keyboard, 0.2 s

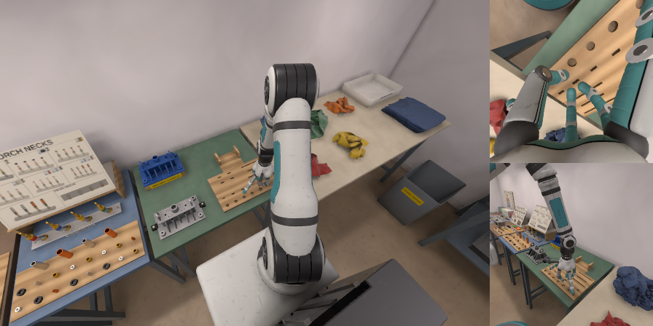R 88 852 557, -1 100 0, -38 0 93, 23, tips 0 -19 147, 113 -37 129, 12 16 146, -11 16 147, -108 -35 134. Base. Camera 1733, 0 79 62, 100 0 0

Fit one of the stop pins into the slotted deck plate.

> d15 f7 w6 q5
